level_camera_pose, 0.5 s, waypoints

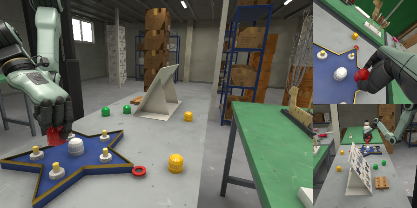R -262 206 419, 0 100 0, 93 0 -37, 23, tips 19 27 149, 20 84 150, 8 54 76, -13 52 68. Base. Camera 330, 1 28 96, 100 -3 0
R434551355500600500593500463023t500500500i500500500m500500500r500500500 B500500500

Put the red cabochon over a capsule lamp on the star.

R453552359500600501598499519008t500512498i501488498
